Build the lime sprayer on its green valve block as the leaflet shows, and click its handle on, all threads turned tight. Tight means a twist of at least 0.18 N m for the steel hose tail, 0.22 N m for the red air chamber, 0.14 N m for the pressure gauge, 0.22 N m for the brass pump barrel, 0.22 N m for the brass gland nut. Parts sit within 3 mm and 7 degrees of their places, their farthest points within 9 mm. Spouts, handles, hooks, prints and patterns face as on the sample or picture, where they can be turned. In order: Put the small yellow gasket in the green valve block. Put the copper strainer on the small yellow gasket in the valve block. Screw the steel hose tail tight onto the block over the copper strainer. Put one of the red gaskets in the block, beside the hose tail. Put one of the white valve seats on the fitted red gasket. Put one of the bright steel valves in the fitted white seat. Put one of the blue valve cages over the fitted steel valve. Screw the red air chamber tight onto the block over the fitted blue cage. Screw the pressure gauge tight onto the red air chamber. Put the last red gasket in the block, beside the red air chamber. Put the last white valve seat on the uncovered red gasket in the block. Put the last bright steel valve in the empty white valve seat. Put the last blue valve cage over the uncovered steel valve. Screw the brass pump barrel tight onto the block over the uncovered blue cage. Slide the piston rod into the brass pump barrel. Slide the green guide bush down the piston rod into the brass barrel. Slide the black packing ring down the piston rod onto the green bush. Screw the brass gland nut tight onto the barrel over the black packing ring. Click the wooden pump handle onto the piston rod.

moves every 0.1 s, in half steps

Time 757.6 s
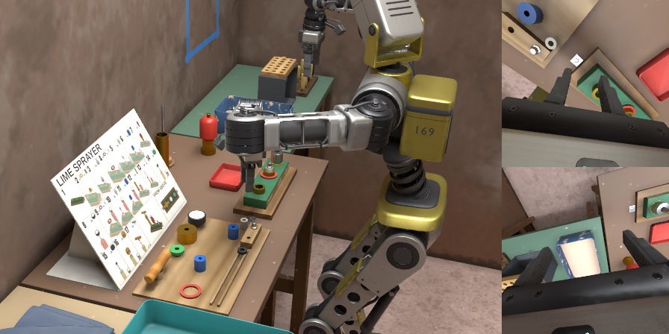C528 R559685766500600500469500405110e627642787 L510729658500600500476500597042e507657587

L458512398
L458514398
L457514400
L457514400e552500429
L458512398
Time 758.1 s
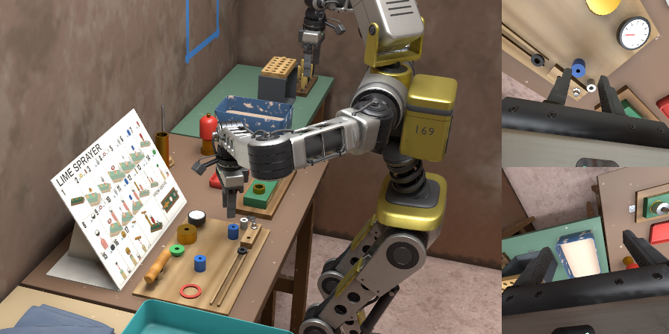C528 R559685766500600500469500405110e627641787 L499732631500600500476500597042e519658564

L457512400
L457514400
L457512400
L459512403
L462512410
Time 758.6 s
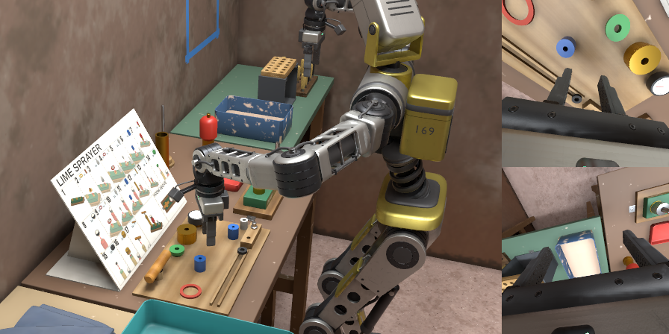C528 R559685766500600500469500405110e627641787 L486736602500600500476500597042e532660551

L471508430
L480506452
L489502476
L495500492
hold
hold
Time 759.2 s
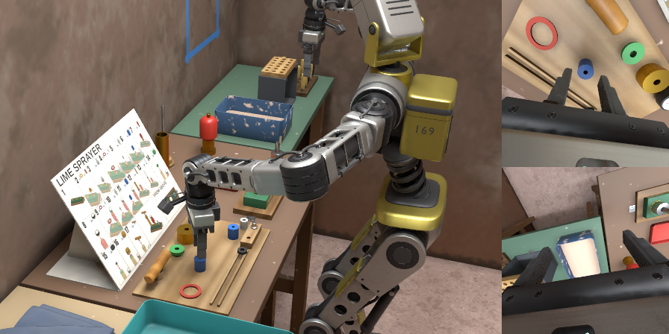C528 R559685766500600500469500405110e627641787 L482737593500600500476500597042e536661549

hold
hold
L501500503
hold
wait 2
L500520500
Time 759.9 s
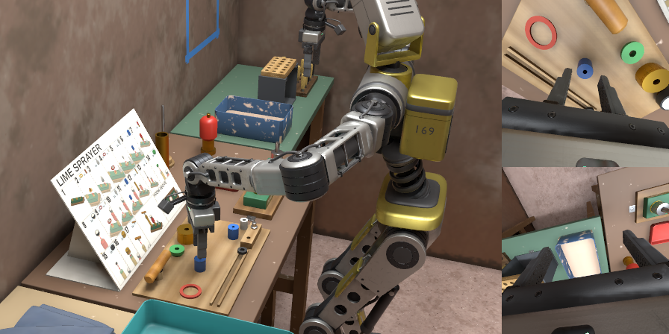C528 R559685766500600500469500405110e627641787 L483737593500600500476500597042e536661549

L502540501
L502548501
L500540500
L500524500
hold
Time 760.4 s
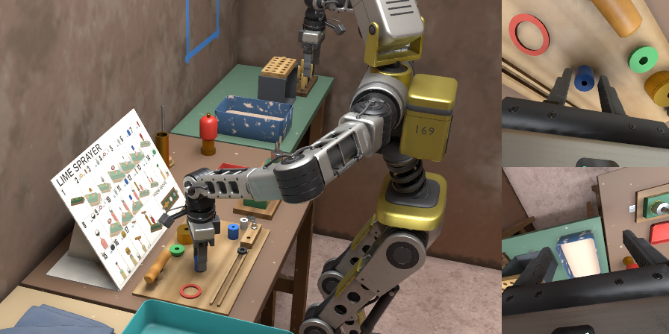C528 R559685766500600500469500405110e627641787 L483746593500600500476500597042e533663551

hold
L501500498500500500481
hold
L500500500
hold
L500500500500500500493
L500500500500500500504
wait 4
L500492500e498490499
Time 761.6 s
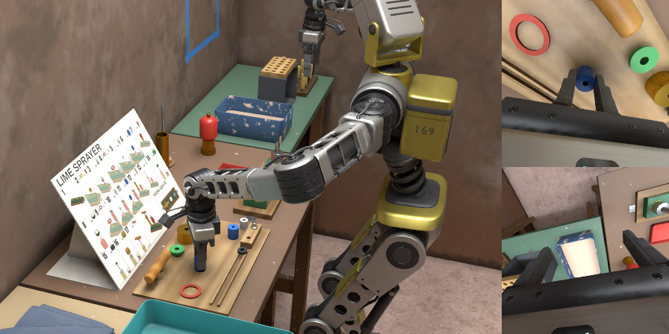C528 R559685766500600500469500405110e627641787 L483746593500600500476500597027e533663551

L501484503
L503472514
L512464529
L524466555
L534476581
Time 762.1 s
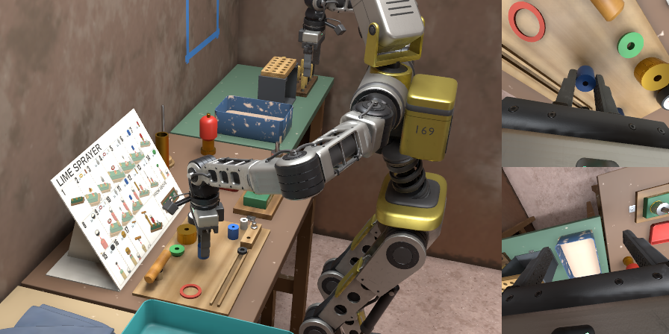C528 R559685766500600500469500405110e627641787 L485740598500600500476500597027e533660551

L539480596
L541482599
L543482600e453492541
L543482600e451488552
L543480600e447490561
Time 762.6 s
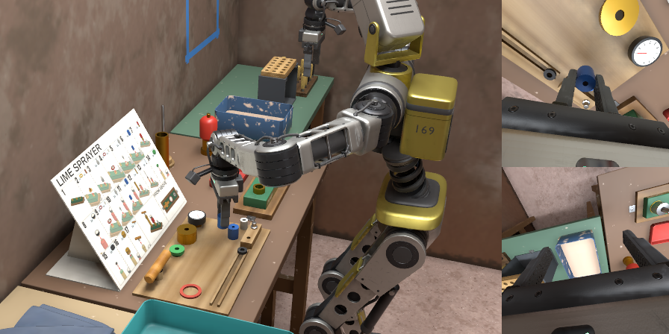C528 R559685766500600500469500405110e627641787 L497734626500600500476500597027e522659561

L543480600e447494569
L540480601e449490574
L543482600
L543480600
L543480600
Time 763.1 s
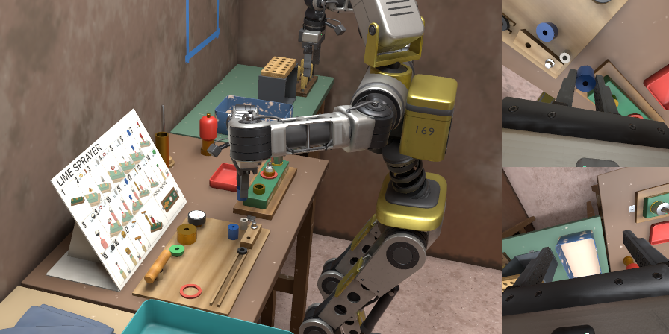C528 R559685766500600500469500405110e627641787 L507730649500600500476500597027e509657582

L540480601
L541482599e476490605
L541482599e484488608
L541480599e492492606
L541480597e500494602
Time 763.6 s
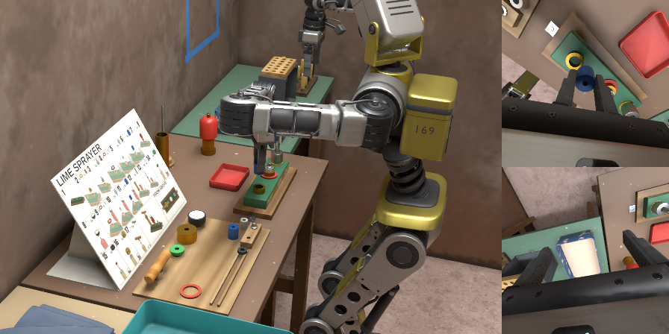C528 R559685766500600500469500405110e627641787 L520724679500600499476501597027e503655610

L538482590
L529486570
L521492546
L509496523
L502498508
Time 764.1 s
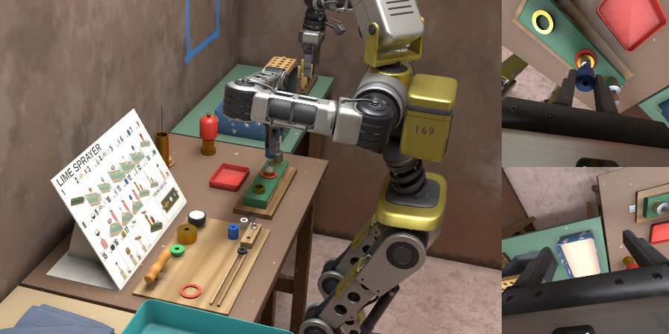C528 R559685766500600500469500405110e627641787 L527721695500600500476500597027e505654627

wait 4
L499500497
hold
hold
hold
L500512500
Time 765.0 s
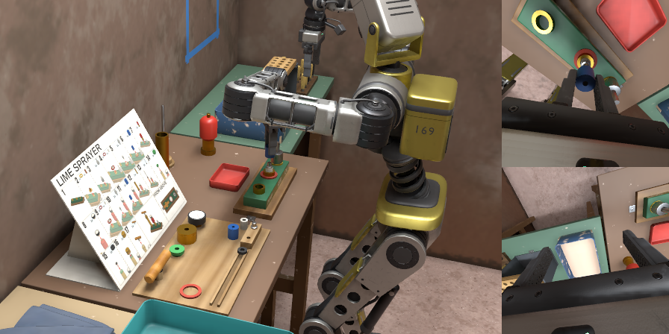C528 R559685766500600500469500405110e627641787 L526721695500600500476500597027e505654627

L500524500
L502538501
L502546501
L500542500
L498532499
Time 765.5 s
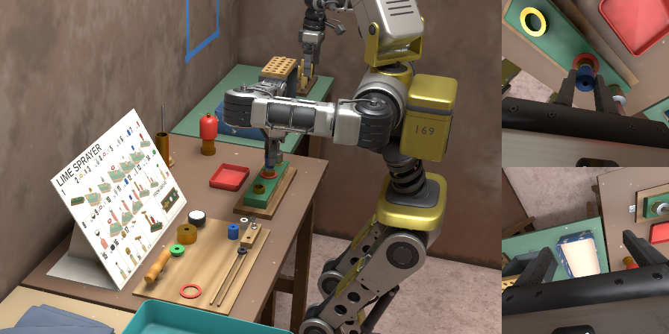C528 R559685766500600500469500405110e627641787 L527730695500600500476500597027e505660628

L500518500
hold
L500500500
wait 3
R501502503499504502500
R500504507497508501500
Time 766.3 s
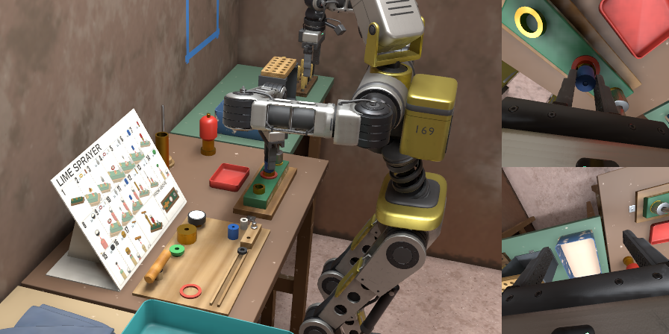C528 R559685766499600500468500405110e627642787 L527732695500600500476500597027e505661628

R499506509494510501500e509510501
R498506511493514503500e512512500 Le500494500
R500508512492518505500e513522501
R499512513491520504500e512526503
R496516514489522503500e510530504
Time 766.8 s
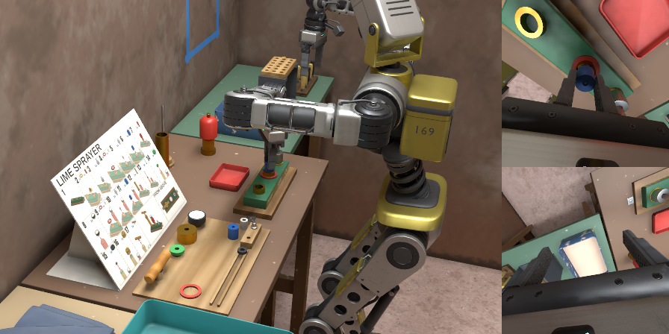C528 R559687769497600494457493410110e629647788 L527732695500600500476500597027e505660628

R493520512486524503500e505534503
R492522509485526502500e505536503
R489524507483526504500e504542505
R483528504482524503500e494544506
R475530498483522501500e489548507
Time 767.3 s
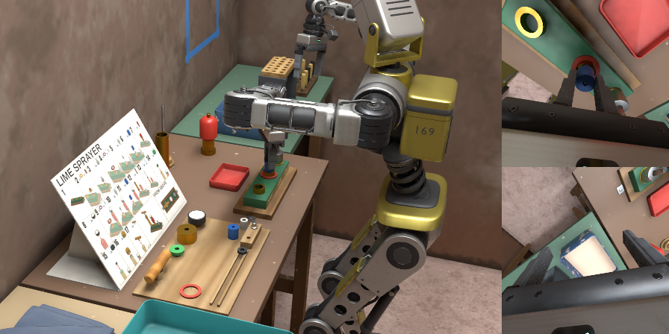C528 R555693771491598480437479425110e630657789 L527732695500600500476500597027e505660628

R471532494482522498500e481548507
R465530488482522498500e473546505
R461530483482520498500e467544503
R457530475484516495500e460540503
R453528470487514494500e451532502
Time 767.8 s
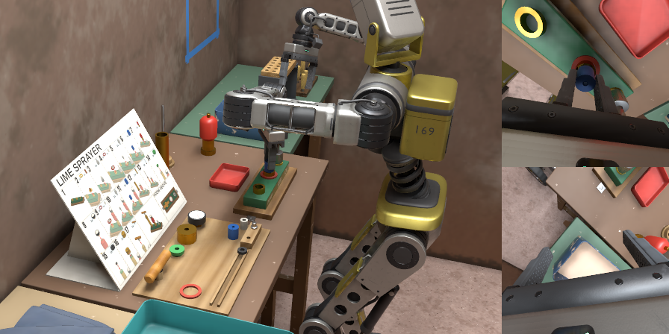C528 R546701768488594467424470443110e622669790 L527732695500600500476500597027e505660628

R448522467490512494500e442522502
R447520464493510493500e441514500
R448516463496508491500e434506499
R448514463499506490500e431498497
R450510464504506490500e432490495
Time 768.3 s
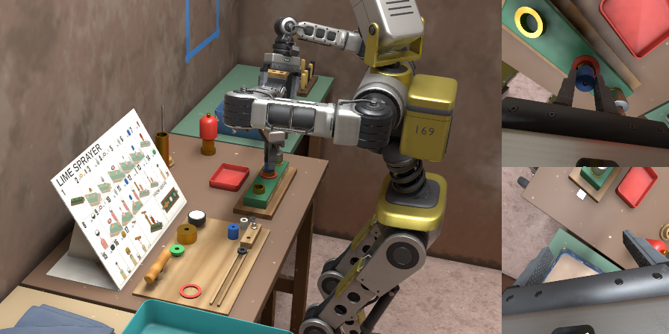C528 R532706758493592462417473451110e605672790 L527732695500600500476500597027e505660628

R452506467508506491500e438484494
R456502472513504491500e437478491
R459498479514504492500e444466491
R463496484516506493500e450462490
R467494489518508495500e455464488
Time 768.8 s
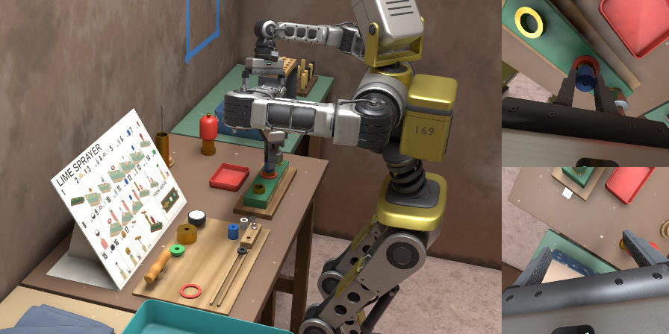C528 R521707752498596471413484453110e589665787 L526732695500600500476500597027e505660628

R468492494519508496500e456462487
R472490499521508497500e464458487 Le498500499
R476490504520506498500e472458487
R480488506517506499500e477464488
R481488507514508500500e481466488
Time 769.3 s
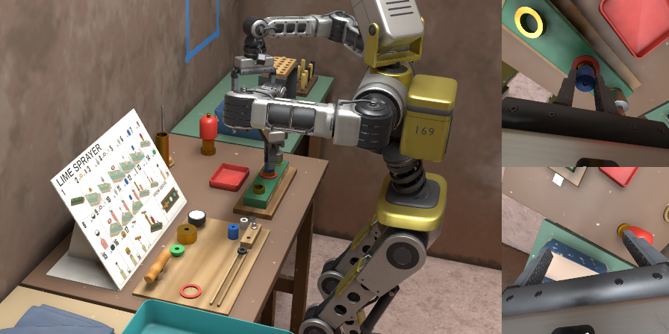C528 R513704752500600490410496457110e580655784 L527732695500600500476500597027e505660628

R485488509514506500500e483474489
R490490508512504500500e486482491
R493492507509504501500e494482494
R495496504
R496498502
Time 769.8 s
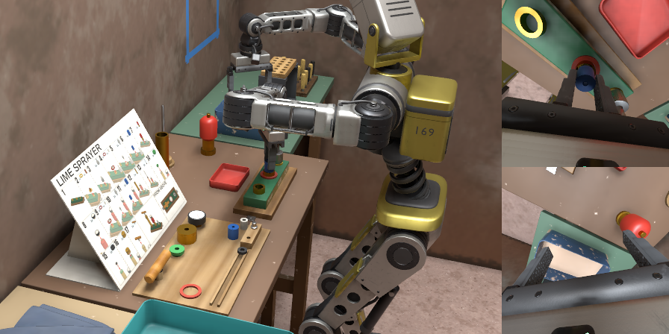C528 R511702753500600499408500461110e577650782 L527732695500600500476500597027e505660628

hold
R500500500502500501500
hold
R500500500500500500460 L500500500500500500510
R488504500500492500500 L500500500500500500508
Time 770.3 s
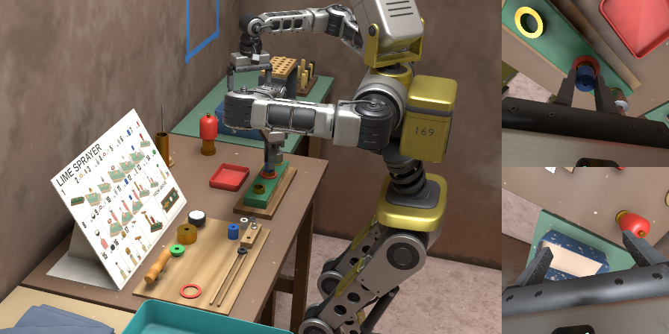C528 R511702754500600500408500461096e577650782 L527732695500600500476500597037e505660628

R471510498501480498500
R457514494501468498500 L500486500
R452518493500464500500 L500464500
R449518494499462502500 L496448491
R448516496500462500500 L493444474
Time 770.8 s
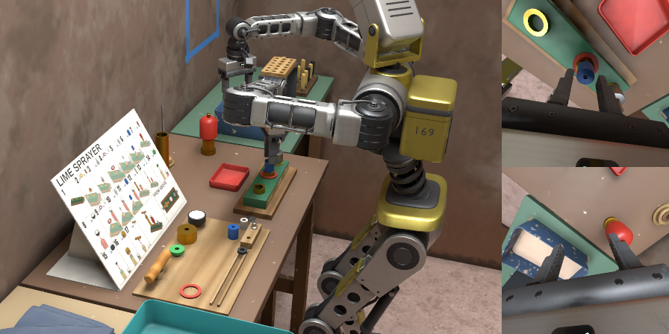C528 R500705753500600500421500438070e568652776 L526726694500600500476500597035e505657626

R447516495500462500500 L487448449
R448518493500462500500 L479454425e493468418
R448518493500462500500 L475458409e498470402
R449518494502462501500 L474458403e506472393
R453518496502464501500 L474458403
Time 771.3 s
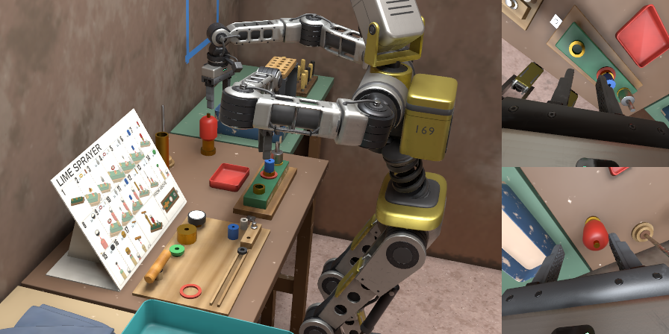C528 R486710751501600500447501415070e556654766 L521713674500600500476500597035e504649605

R457514497499468502500 L473456405
R472508496499478502500 L473458405
R488504497 L474458403
L474458403
L474458403e552496405
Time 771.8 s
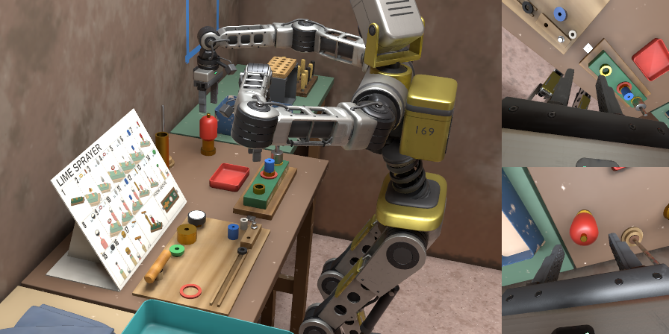C528 R480712750500600500462500407070e551656760 L513702649500600500476500597035e513647576

L473458405e557496413
L473458405
L473458405
L473458405
L474458406
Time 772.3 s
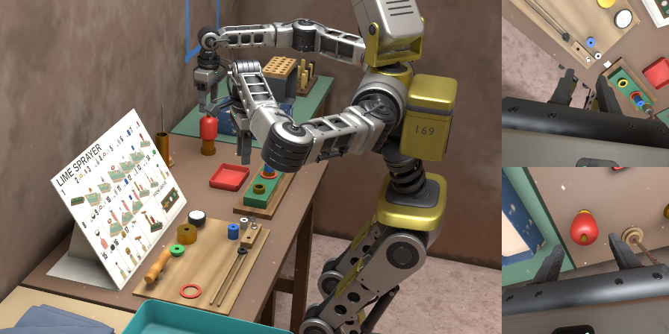C528 R480712750500600500462500408070e551656760 L506691623500600500476500597035e528649556

L474460410
L479466425
L485476445
L490486470
L496496488
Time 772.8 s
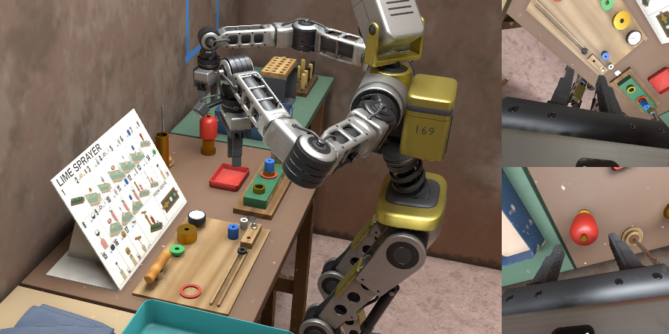C528 R480712750500600500462500408070e551656760 L501683606500600500476500597035e537652548

hold
hold
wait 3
L499500502
hold
hold
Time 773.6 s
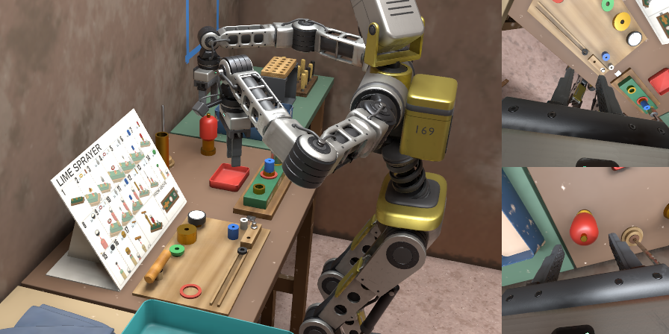C528 R480712751500600500462500408070e551656760 L501683606500600500476500597035e537652548

R499504502
R501524503
R500550504
R500572504
R499580502
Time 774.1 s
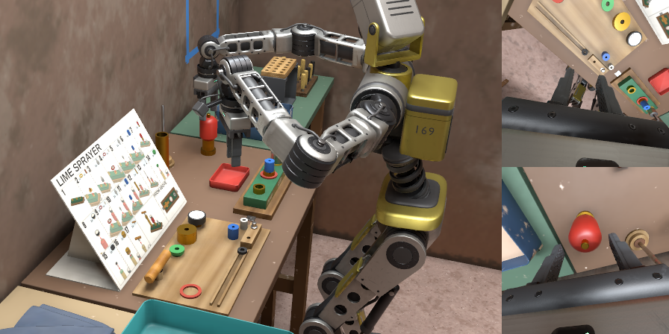C528 R480721751500600500462500408070e551660760 L501683606500600500476500597035e537652548

R501572498
R501554498
R500530500
hold
hold
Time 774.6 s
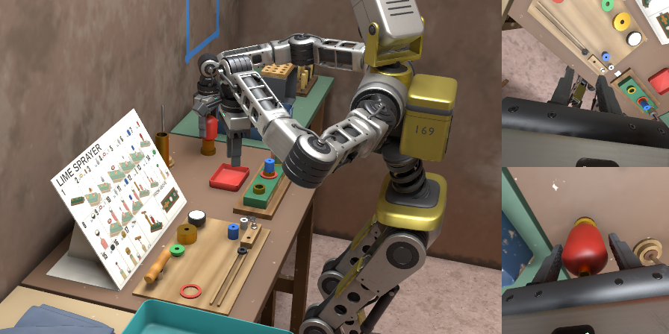C528 R480733751500600500462500408070e551666759 L501683606500600500476500597035e537652548

R502500501500500500474
hold
R500500500
hold
hold
hold
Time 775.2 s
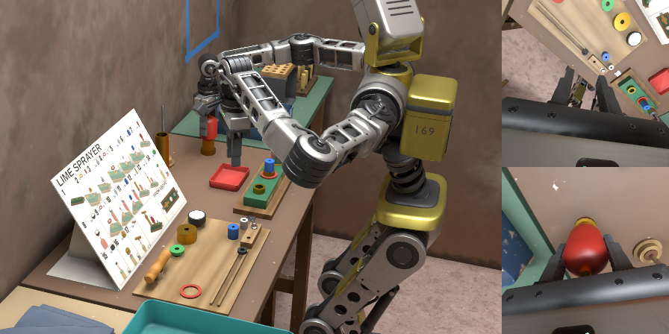C528 R480733751500600500462500408056e551666759 L501683606500600500476500597035e537652548

R500474500
R501448498500498500500
R509432486500486500500
R521434471500474500500
R534446453500466500500
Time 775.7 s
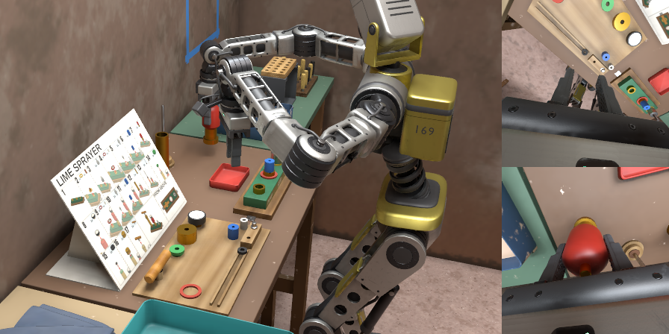C528 R483720747500600500474500403056e553660762 L501683606500600500476500597035e537652548

R547458440500462500500 L502500501
R554468430500462500500
R554466430500462500500
R554468430498462499500
R554466430498462499500
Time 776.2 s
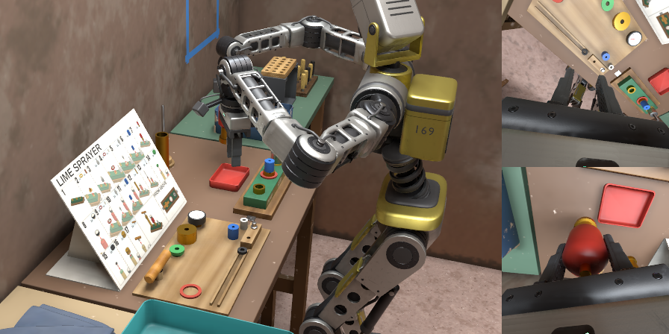C528 R497712729500600500509500400056e557655768 L501683606500600500476500597035e537652548

R554466430499462497500e503476499
R554466430500462500500e497474493
R554468430500462500500
R552468429500462500500
R554470430498460499500
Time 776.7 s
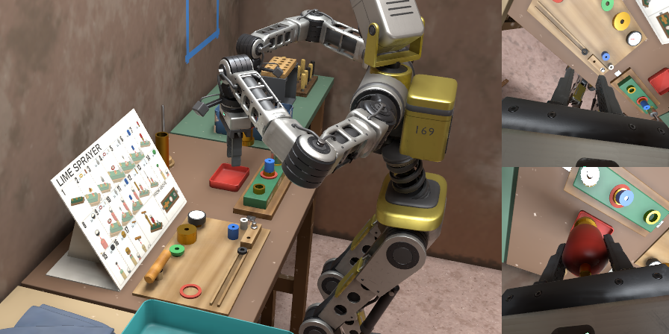C528 R511704710500600501543501410056e557650766 L501683606500600500476500597035e537652549

R555472428498460499500
R554476430500462500500
R551482430500464500500
R542488444501472498500
R532494461500480500500
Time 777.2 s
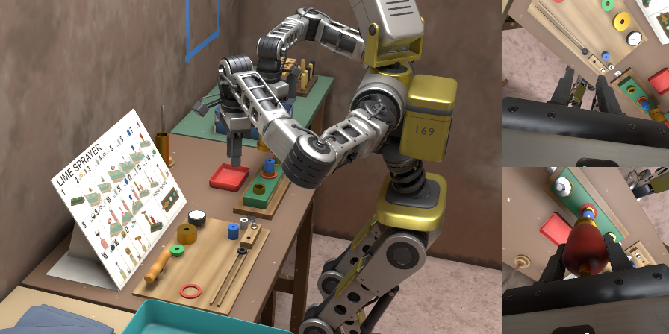C528 R523699693500600501569501427056e552647760 L501683606500600500476500597035e537652549

R516496479498490499500
R504498493498496499500
R500498500
hold
R502502501
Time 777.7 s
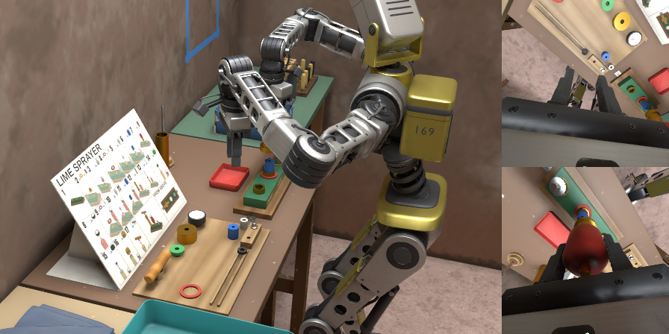C528 R525699692500600500571500430056e551647759 L501683606500600500476500597035e537652549

R505522508
R509542515e508516514
R508538514
R505522508
R502516501
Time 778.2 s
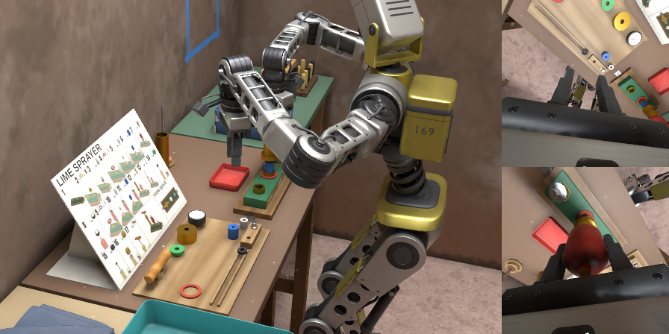C528 R526707694500600500571500429056e553650761 L501683606500600500476500597035e537652548

R502524501
R502538501
R502546501
R501540498
R501530498
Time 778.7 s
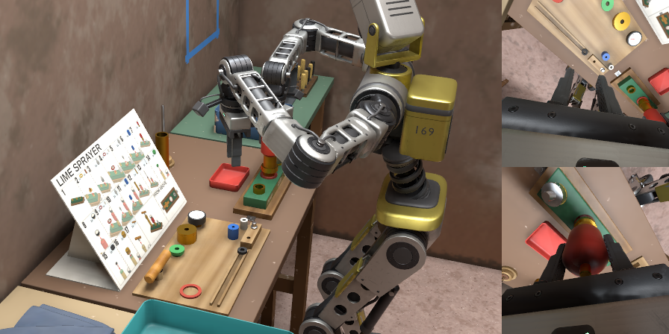C528 R526717694500600500571500429056e552656762 L501683606500600500476500597035e537652549

R500514500
R500504500500498500500
hold
hold
R501500498498544499500
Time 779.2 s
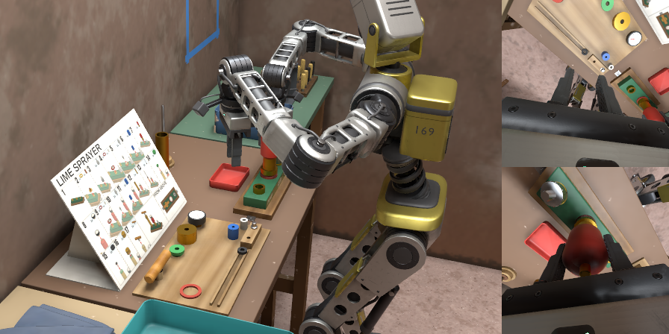C528 R526718695500600500569501428055e552657761 L501683606500600500476500597035e537652549

R501500498498590499500
R501500498498608499500e499496497
R501500498500608500500
R501500498500610500500
R501500498500610500500
